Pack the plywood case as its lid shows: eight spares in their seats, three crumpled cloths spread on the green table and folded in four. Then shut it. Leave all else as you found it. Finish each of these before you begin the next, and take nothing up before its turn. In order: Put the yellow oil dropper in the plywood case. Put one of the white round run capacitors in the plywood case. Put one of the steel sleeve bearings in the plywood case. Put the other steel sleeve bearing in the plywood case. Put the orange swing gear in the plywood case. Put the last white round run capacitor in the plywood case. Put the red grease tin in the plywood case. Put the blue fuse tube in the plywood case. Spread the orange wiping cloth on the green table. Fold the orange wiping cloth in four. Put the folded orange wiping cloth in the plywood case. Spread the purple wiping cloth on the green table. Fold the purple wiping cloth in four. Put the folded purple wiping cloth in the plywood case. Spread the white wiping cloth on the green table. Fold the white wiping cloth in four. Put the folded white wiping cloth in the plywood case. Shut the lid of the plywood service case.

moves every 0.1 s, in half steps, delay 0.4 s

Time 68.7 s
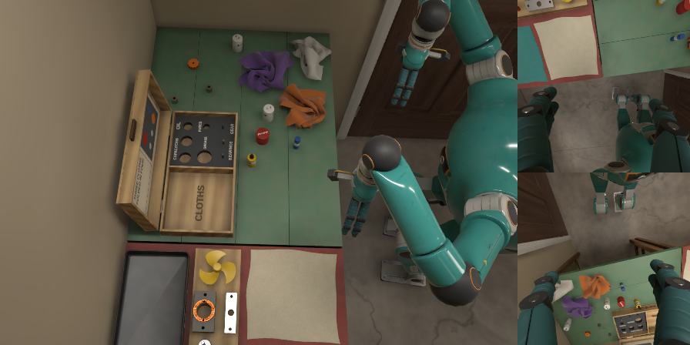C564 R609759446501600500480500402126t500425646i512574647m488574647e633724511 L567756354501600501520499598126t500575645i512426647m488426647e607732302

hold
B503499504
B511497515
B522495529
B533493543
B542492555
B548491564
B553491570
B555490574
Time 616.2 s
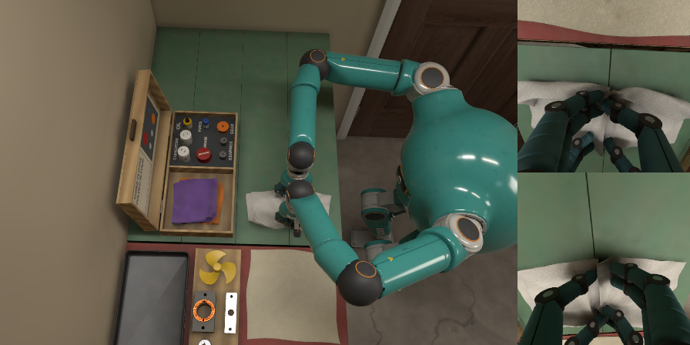C564 R541835392501600494600498498018t500482644i512516644m488517646e552776469 L538836371501600505400501502000t500504640i512492643m488494644e563747305

Rt500494501i500511503m500505501
R500508500t500498500i500506502m500501500
Rt500504499i500500501m500497499
Rt500510497i500495499m500492498
Rt500516495i500490498m500488497
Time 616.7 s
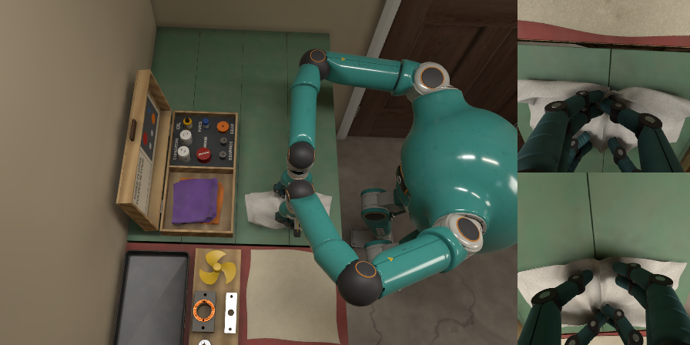C564 R541834392501600494600499498032t500475645i512521645m488525647e552776469 L538836371501600505400501502000t500504640i512492643m488494644e563747305

Rt500517494i500488497m500486496
Rt500514495i500488497m500488497
Rt500507499i500493499m500493499
R499506502t500500502i500498501m500499501
Rt500498502i500500501m500501501
R499508502t500497502i500500502m500501501
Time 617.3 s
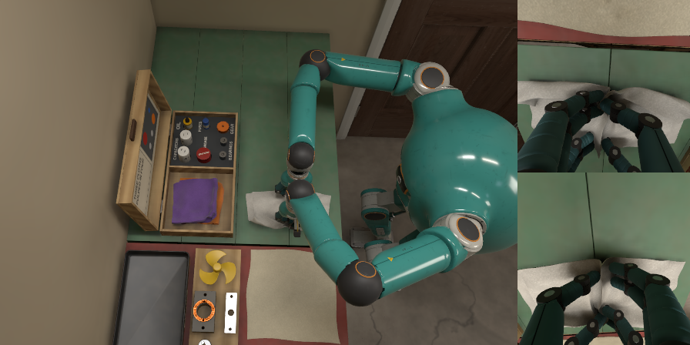C564 R541835392502600495600498498004t500491640i512512643m488512643e552776469 L538836371501600505400501502000t500504640i512492643m488494644e563747305

Rt500497502i500501502m500501501
Rt500496502i500502502m500502501
Rt500493502i500505502m500504501
Rt500491503i500508503m500506502
R499508502t500491503i500508503
Rt500491503i500509503m500504501
R500508500t500493503m500502501
Rt500494503i500507503
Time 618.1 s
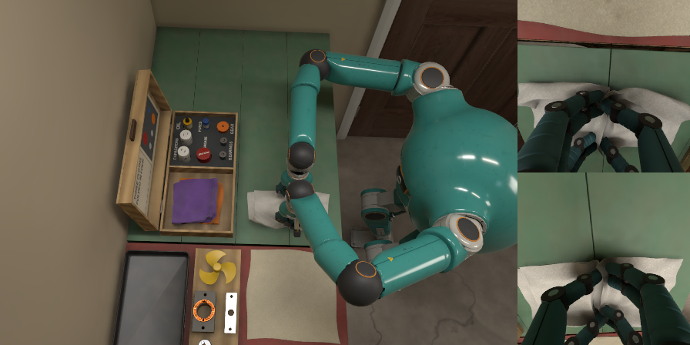C564 R541835392501600494600499498007t500488643i512511644m488514645e552776469 L538836371501600505400501502000t500504640i512492643m488494644e563747305

Rt500498501i500503502m500499500
R499508502t500504499i500498500m500495499
Rt500509497i500494498m500491497
Rt500518492i500486495m500485494
Rt500526485i500479491m500479490
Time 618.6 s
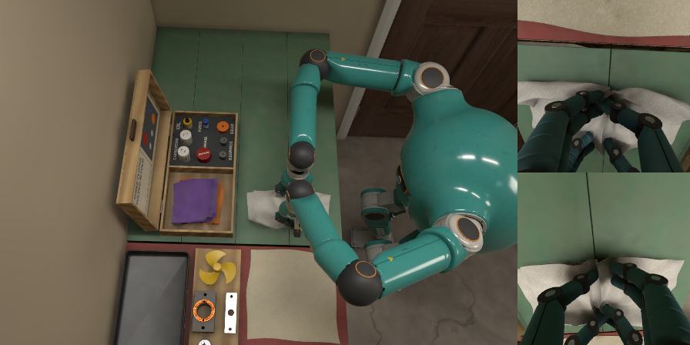C564 R541834392501600494600499498016t500484645i512515646m488517647e552776469 L538836371501600505400501502000t500504640i512492643m488494644e563747305

Rt500524485i500479491m500480490
R498506499
R498508499m500480490
Rt500524485
R499508502
hold
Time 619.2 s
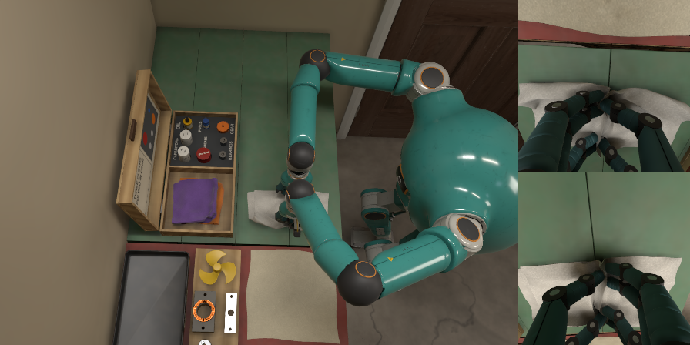C564 R541835392501600494600498498000t500492642i512509644m488509644e552776469 L538836371501600505400501502000t500504640i512492643m488494644e563747305

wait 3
R497500500 L500498500
R498490499 L500490500
R498478499i500480490 L500478500
R500468500 L500468500
R500464500i500480490 L500464500
R500464500 L497464500
R498464499 L497466500
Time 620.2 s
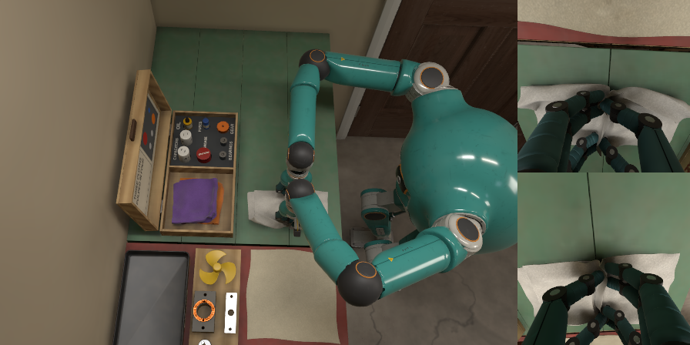C564 R541833392502600495600498498000t500492642i512509644m488509644e552775469 L538833371501600505400501502000t500504641i512493643m488494644e564746304

R497466500 L497466500
R497466500 L500466500
R498466499 L500468500
R500474500 L498474499
R499482502 L498480499
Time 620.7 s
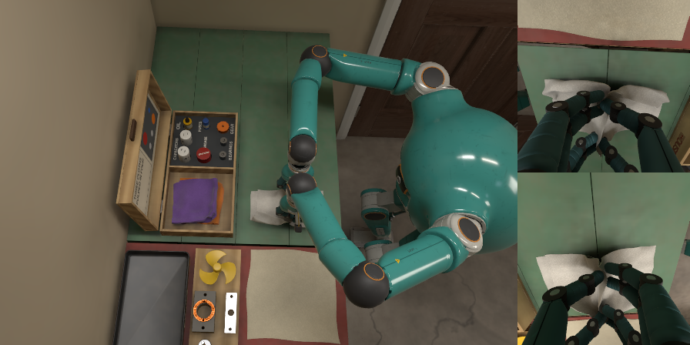C564 R541823392501600495600499498000t500492642i512509644m488509644e553771468 L538824371501600505400501502000t500504641i512493643m488494644e566743303

R499490502 L500490500
hold
hold
hold
hold
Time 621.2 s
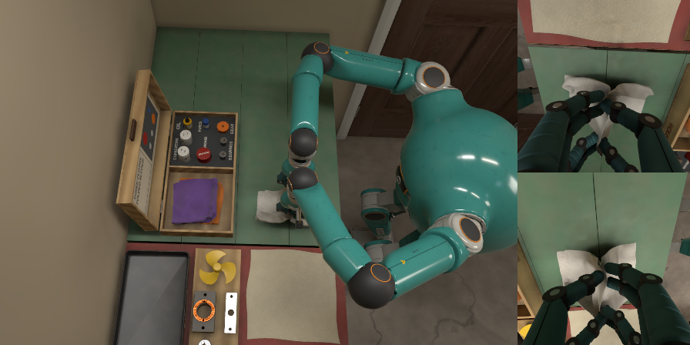C564 R540817392501600494600499498000t500492642i512509644m488509644e553768468 L538818371501600505400501502000t500504641i512493643m488494644e568741302

R498488499 L497488500
R497472500 L496472502e507484505
R494458501e502472497 L494458501
R494452501e505468496 L494452501
R490450500 L489450502m500519490
R484450501 L483452503
R478458504 L476458503t500479486
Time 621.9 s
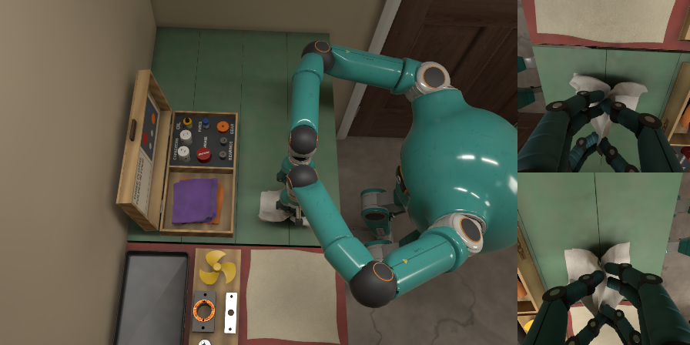C564 R540812392501600495600498498000t500492642i512509644m488509644e553764468 L537813371501600506400501502000t500504641i512493643m488494644e569738303

R470460504500500503500 L468458504500500503500
R463466504499500504500 L463466504499500504500
R458470504499500504500 L459472503499500504500
R455472505501502506500 L456474503499500504500
R456472503 L456474503499500504500
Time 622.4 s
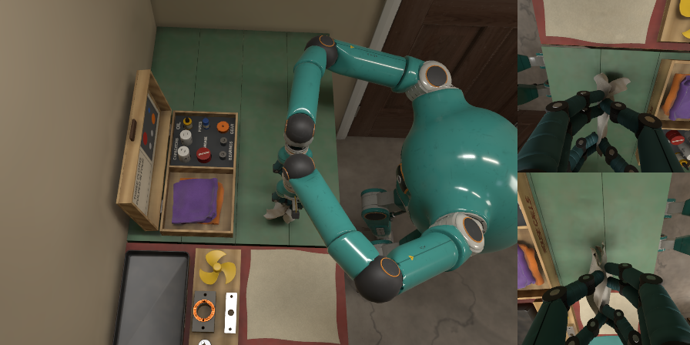C564 R535799393501600494600499498000t500492642i512509644m488509644e554758466 L532800372501600506400501502000t500504641i512493643m488494644e569734305

R458474504501500506500 L456472503499500504500
R458476504 L458474504499500504500
R465480505499500504500 L465480505499500504500
R474486502 L474486502
R487492501500500503500 L487492501500500503500
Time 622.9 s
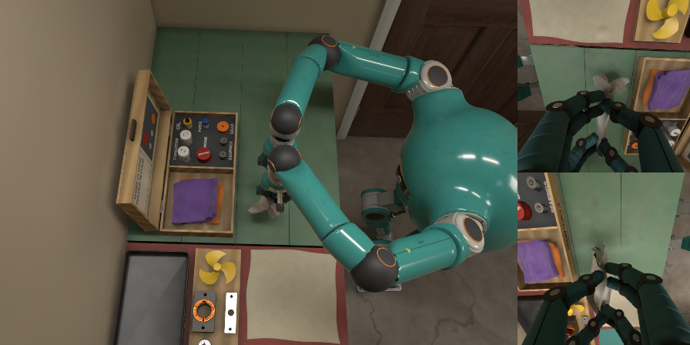C564 R523792394497600495600503498000t500492642i512509644m488509644e555755462 L520792372497600505400497502000t500504641i512493643m488494644e567734310

hold
hold
hold
hold
hold
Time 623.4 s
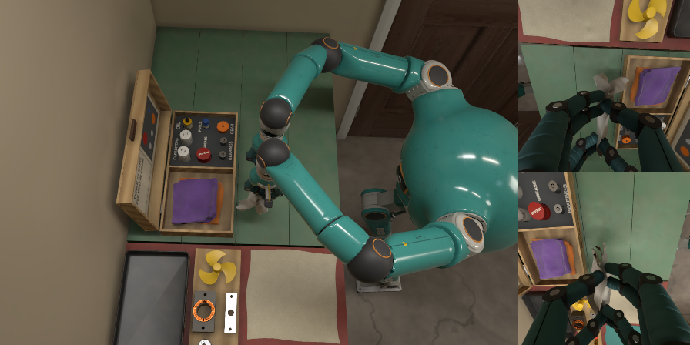C564 R517788394495600494600505498000t500492642i512509644m488509644e555753459 L515789373495600505400495502000t500504641i512493643m488494644e566734313

hold
hold
hold
hold
hold
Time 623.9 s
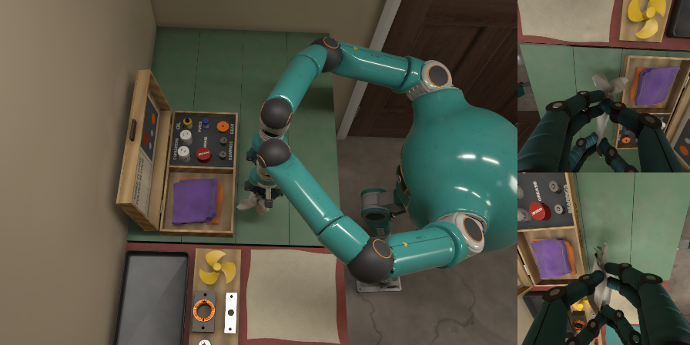C564 R517788394494600494600505498000t500492642i512509644m488509644e555753459 L515789373495600505400494502000t500504641i512493643m488494644e566734313

hold
hold
hold
hold
hold
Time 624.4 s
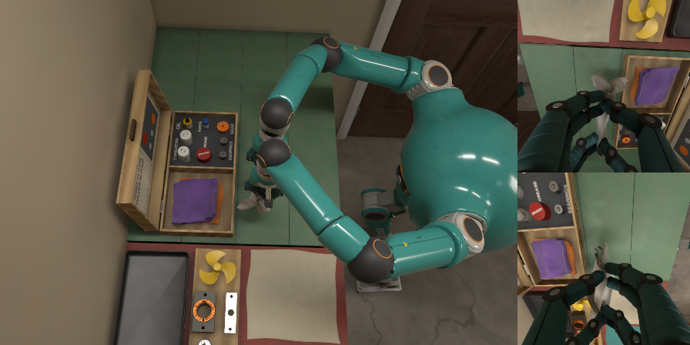C564 R517788394494600494600505498000t500492642i512509644m488509644e555753459 L515789373495600505400494502000t500504641i512493643m488494644e566734313

hold
hold
hold
hold
hold
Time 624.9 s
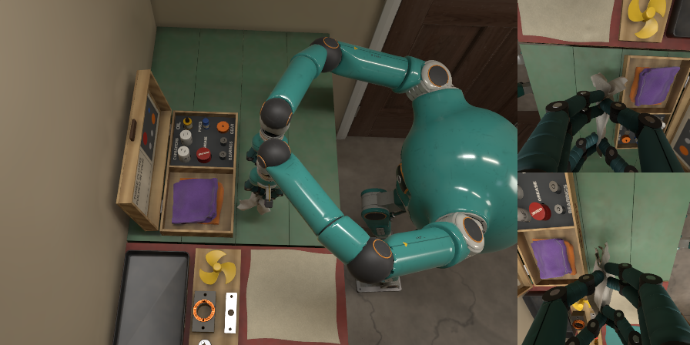C564 R517788394494600494600505498000t500492642i512509644m488509644e555753459 L515789373495600505400494502000t500504641i512493643m488494644e566734313

hold
hold
hold
hold
hold
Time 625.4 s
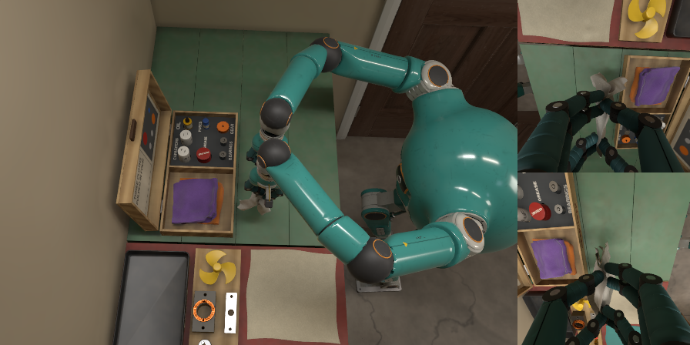C564 R517788394494600494600505498000t500492642i512509644m488509644e555753459 L515789373495600505400494502000t500504641i512493643m488494644e566734313

hold
hold
hold
hold
hold
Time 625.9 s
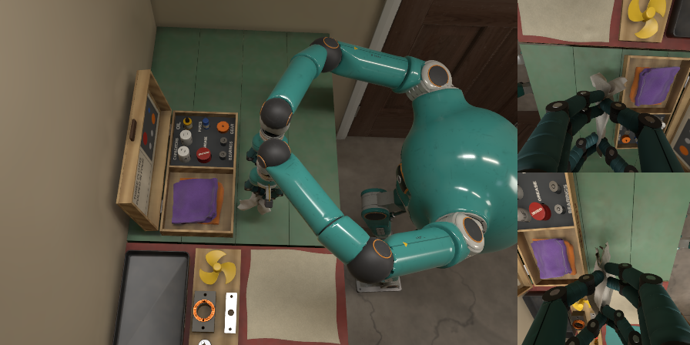C564 R517788394494600494600505498000t500492642i512509644m488509644e555753459 L515789373495600505400494502000t500504641i512493643m488494644e566734313

hold
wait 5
B505500501
B518500502
L496502499 B534500503
B544500504
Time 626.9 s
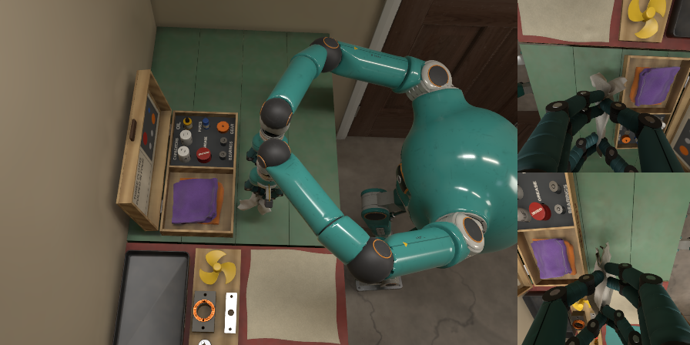C564 R517788394494600494600505498000t500492642i512509644m488509644e555753459 L515789373495600505400494502000t500504641i512493643m488494644e566734313

B544500504
B534500503
B517500501
hold
hold
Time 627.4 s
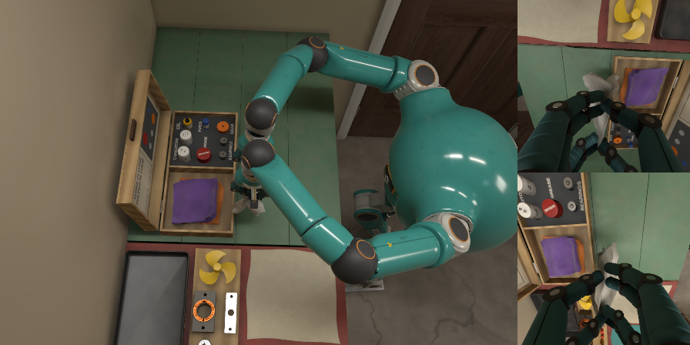C564 R502789393495600494600505499000t500492642i512509644m488509644e537753459 L500789372495600505400494501000t500504641i512493643m488494644e550734312

hold
hold
hold
hold
hold
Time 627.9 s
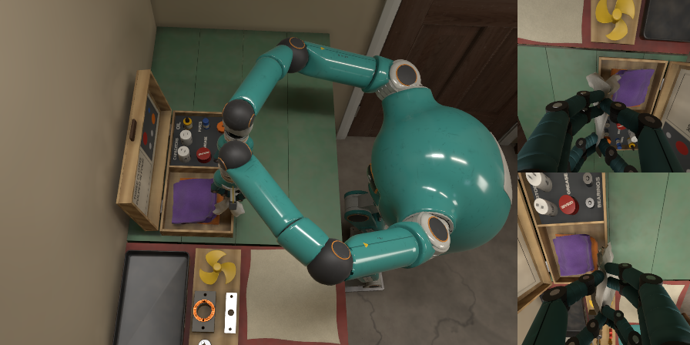C564 R497788392494600494600506499000t500492642i512509644m488509644e533753458 L494789371494600505400494501000t500504641i512493643m488494644e546734312

hold
R497500500 L497500500
R486500502499500504500 L484500501499500504500
R470500504501500508500 L470500504500500507500
R455500505502500511500 L457500506502500511500
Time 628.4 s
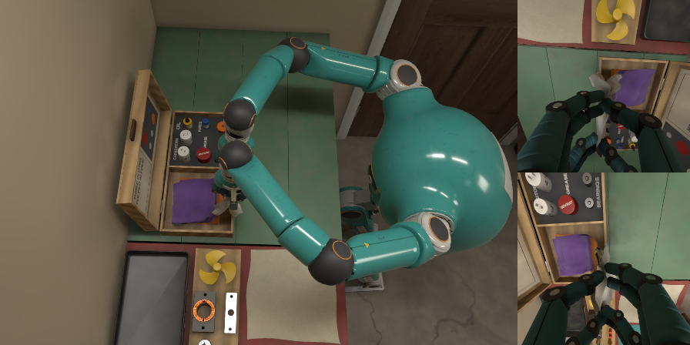C564 R496788392495600494600505499000t500492642i512509644m488509644e533753458 L494789371494600505400494501000t500504641i512493643m488494644e546734312

R447500506500500514500 L444500507501502516500
R442500506498502516500 L441500507500502517500
R441500507501502516500 L441500507498500516500
R442500506501500516500 L439500506501500516500
R442502506500500517500m500480490 L441502505501502516500i500519491
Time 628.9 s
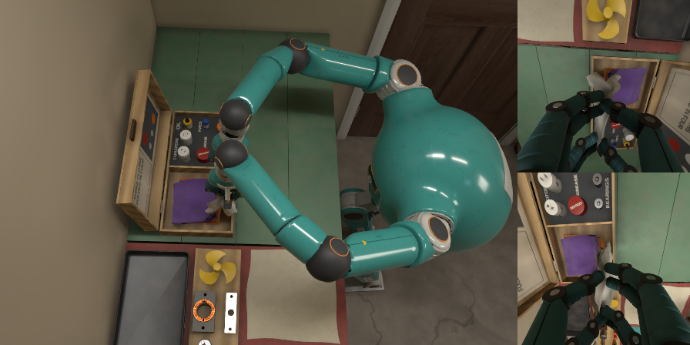C564 R489788393488599495599512499000t500492642i512509644m488509644e533753457 L486789372488599506401488501000t500504641i512493643m488494644e544735315

R442506506500500517500 L441506505500500517500
R442508506501500516500 L442508506500500517500
R442510503501500516500 L442510503501500516500t500478486
R443514501501500516500 L442514503500500514500
R444520502501500516500 L443518501500500514500
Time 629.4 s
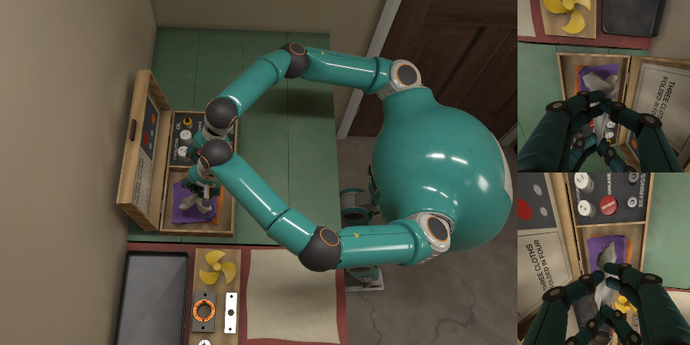C564 R473788395474597495597526498000t500492642i512508644m488509644e533754453 L470789373474596506403474502000t500504641i512493644m488494644e540738322

R447524502500500514500m500480490e500510486 L447522502500500514500i500519490m500520489
R460524501499500512500 L460524501502500511500
R476520500500500507500 L474522502501500508500
R488514499499500504500 L487512501
L496504499
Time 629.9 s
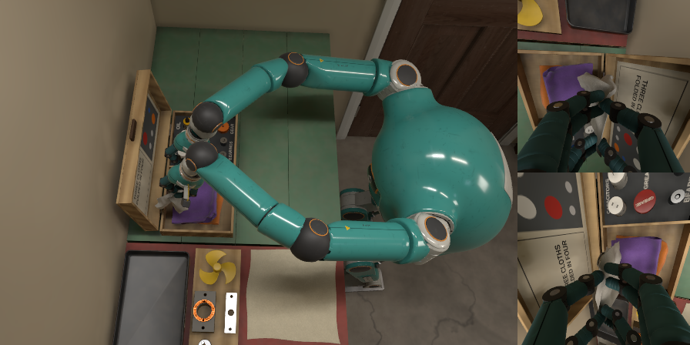C564 R457792395462592495592538499000t500492642i512508644m488509644e532757447 L454793374462592506408461502000t500503641i512493644m488494644e536744328

L500500500
hold
hold
hold
hold
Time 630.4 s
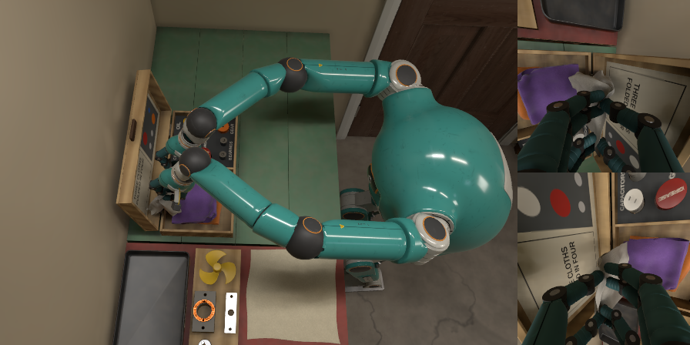C564 R452796395458590495591542498000t500492642i512508644m488509644e532759446 L449796374457590506410457502000t500503641i512493644m488494644e535746329

hold
hold
hold
hold
hold
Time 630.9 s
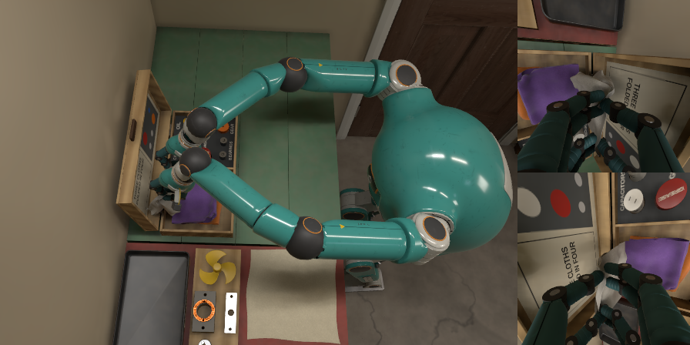C564 R452796395458590495591542498000t500492642i512508644m488509644e532759446 L449796374457590506410457502000t500503641i512493644m488494644e535746329

hold
hold
hold
hold
hold
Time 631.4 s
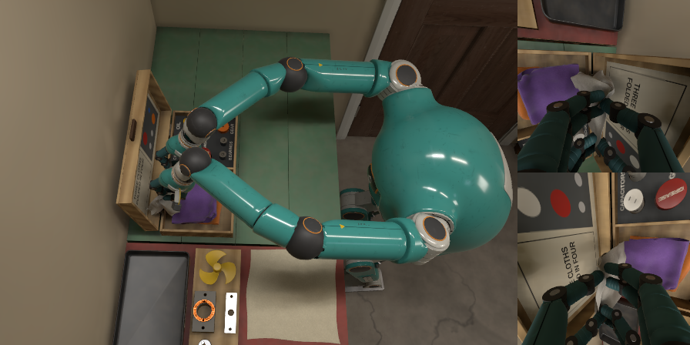C564 R452796395458590495591542498000t500492642i512508644m488509644e532759446 L449796374457590506410457502000t500503641i512493644m488494644e535746329

R504508501 L506508499e502492497
R512516501 L513516499
R520520499 L520520499
R527520500 L527522500
R532518500501500498500 L533518499500500497500
R534516500501500496500 L534516500
R533516499 L533516499501500496500
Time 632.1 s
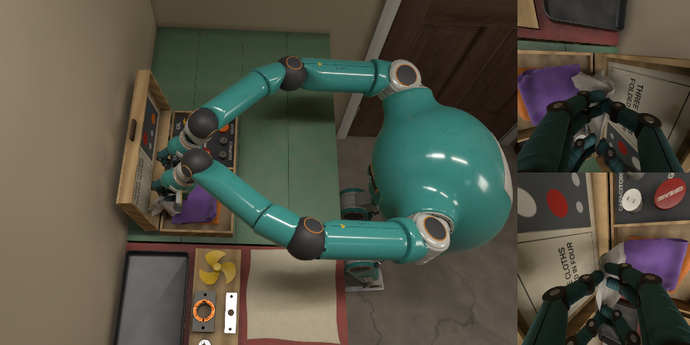C564 R454798395457590495590543498000t500492642i512508644m488509644e531760450 L451799374457590506410457502000t500503641i512493644m488494644e536745326

R532518500499500494500 L533518499499500494500
R530522499500500493500 L530520499499500494500
R530522499500500493500 L530522499500500493500
R528524498500500493500 L528524498501500491500
R527526500499500492500 L527526500500500490500
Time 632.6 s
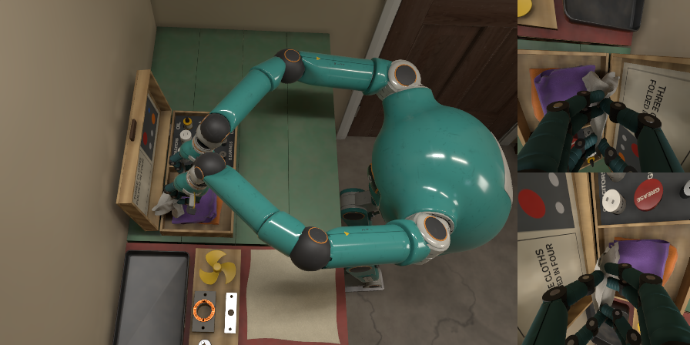C564 R462803395459591495591541498000t500492642i512508644m488509644e531762457 L459804374459591506409459501000t500503641i512493644m488494644e538743320

R526526498500500490500 L524528500500500490500
R524526500500500490500 L524528500500500490500
R523528499499500487500 L526528498500500490500
R522530501499500487500 L523530499499500487500
R523530499500500486500 L520532499499500484500
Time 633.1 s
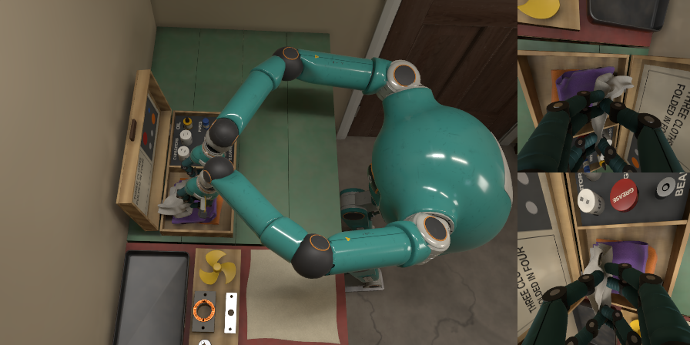C564 R470810395466594495594534498000t500492642i512508644m488509644e531765460 L467810374466594506406466502000t500503641i512493644m488494644e538744318

R520532499500500483500 L520532499499500484500
R517532500500500483500e499512494 L518532498500500483500
R516532499499500484500e499510494 L517532500500500483500
R513526499499500487500 L513526499500500486500
R509518501500500490500 L507518500500500490500
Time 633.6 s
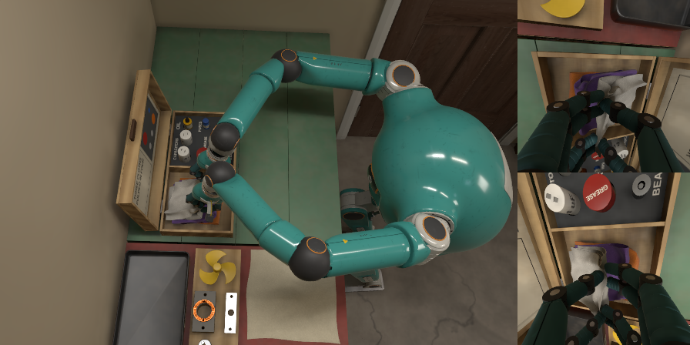C564 R477817395477597495597523498000t500492642i512508644m488509644e530769460 L474818374477597505403477502000t500503641i512493644m488494644e537748318

R504510501 L504512501
Ri500480490
R500500500
hold
Lt500480487i500518491m500518490
